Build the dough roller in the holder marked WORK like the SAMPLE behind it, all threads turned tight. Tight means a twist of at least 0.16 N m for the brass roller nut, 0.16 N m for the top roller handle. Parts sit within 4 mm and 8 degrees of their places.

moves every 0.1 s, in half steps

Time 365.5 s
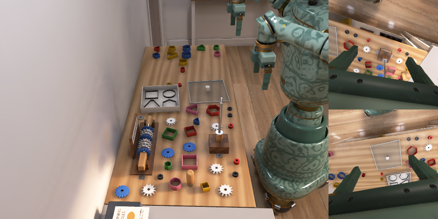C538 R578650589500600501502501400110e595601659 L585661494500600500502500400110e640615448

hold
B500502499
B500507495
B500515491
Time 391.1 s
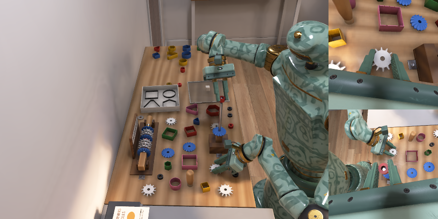C538 R548673480509579439401500485021e546661578 L539733451432570522531500595037e600701372

R500524498498500500500 L502504500500500498495
R500522502490500498500
R499520506484500498500
R501522506484500498500
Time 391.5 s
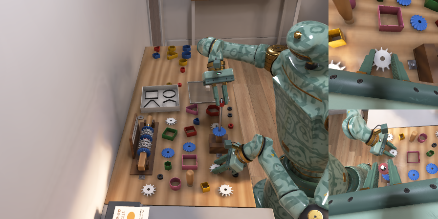C538 R548678480510575435401500484021e547667582 L539733451432570522531500595037e600701372

R501524504488500497500
R500532502492500498500
R500544500
R500562500500500500500
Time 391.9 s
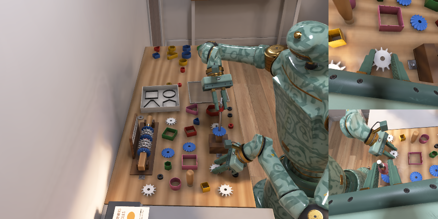C538 R548685481511571430401500484021e550674586 L539733451432570522531500595037e600701372

R500576500
R500582500
R500580500
R500564500
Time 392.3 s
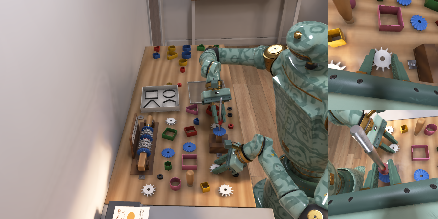C538 R548702480511571430401500484021e553682588 L539733451432570522531500595037e600701372

R500546500
R500530502
R502522500500500500516
R500514500
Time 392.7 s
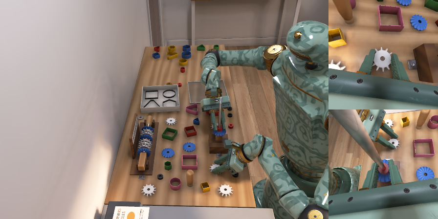C538 R548710481511571430401500484037e554686589 L539733451432570522531500595037e600701372

R500506500
hold
R500502500
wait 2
R498492518 L502486500
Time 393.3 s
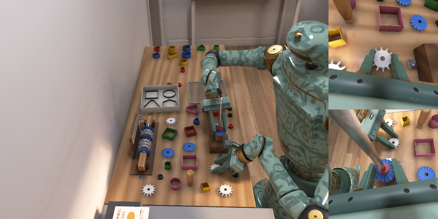C538 R548710481511570430401500484037e554686589 L539733451433571522531500595037e600701372

R495482538502500500500 L502464502
R498474563502496500500 L504436509498506498500
R506478581500490500500 L509418516498514498500
R523500589500478500500 L512408527497522495500
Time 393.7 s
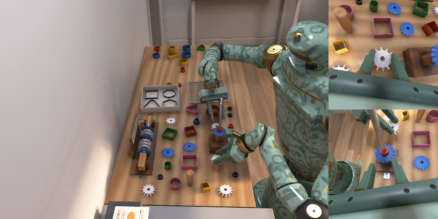C538 R548706495514571431402500479037e561682599 L540718454435572526537500593037e595694372

R541526589500466500500 L517404535495530493500e459434507
R551542590500462500500 L520402539496534491500e460430512
R554544588502460500500 L520400539496536491500
R554544588502460500500 L522400540495536493500
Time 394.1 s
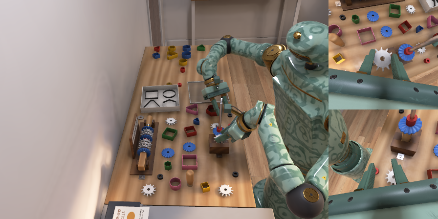C538 R559714514532571437411499454037e575678611 L544697462448577537558500581037e587679374

R554546586500460498500 L522400540495534493500
R549542581500462498500 L520402539494534492500
R544538576502464500500 L520402539494534492500
R536530559502472500500 L519410535495532495500
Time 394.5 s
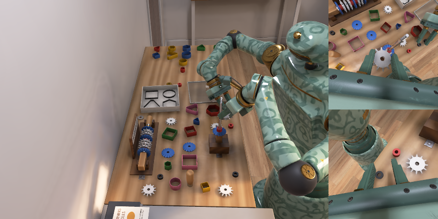C538 R568723530547571448426499433037e584674617 L548677470462581545577500564037e581662379

R525520543502480498500 L518420531495528495500
R514510522 L514438522497522497500
L511456517498516498500
R502500500 L506478508498508500500
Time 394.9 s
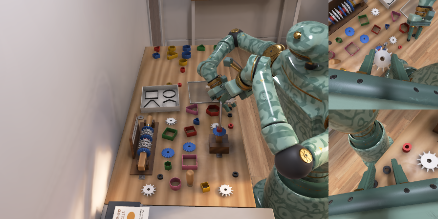C538 R571725534551571451431500428037e587673618 L550665475471583548585500552037e578653385

hold
hold
hold
hold
R503516495 L495500511
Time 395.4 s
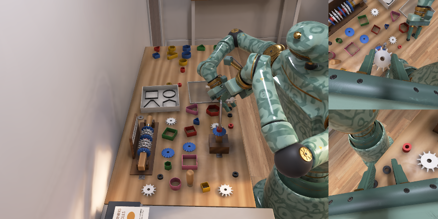C538 R571725534551571451431500428037e587673618 L550665475471583548585500552037e578652386

R505532489 L491500523
R502538490 L485500531
R501534496 L482502535
R500524500500500502500 L483504531
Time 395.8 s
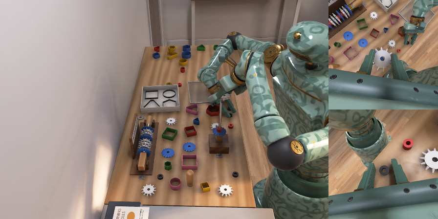C538 R571733533551571451431501428037e585677617 L546665481471583547585500552037e575651391

R502512500 L486508526
R502504500 L491508514
R502504500 L497510505
L500516502
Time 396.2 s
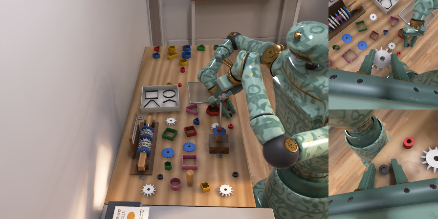C538 R571734533551571451431500428037e585677617 L545667484471583548585500552037e573653395

R500504500500500500463 L502522502
L500524502
R500504498 L497522503
L498522502
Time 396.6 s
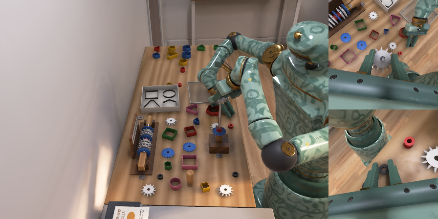C538 R571734533551571451431501428022e585677617 L544673485471583548585500552037e572656394

L502522500504500501500
L503522497513500507500
L503520495524500514500
L503520495524500514500
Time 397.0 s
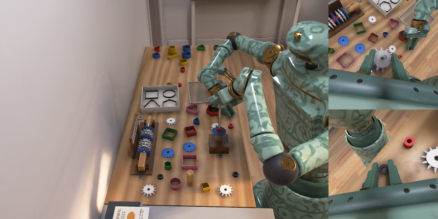C538 R571734533551571451431501428022e585677616 L545677484466575557585500552037e574666390

L503522497516500510500
L502528500
L500538500504500501500
L500554500502500500500
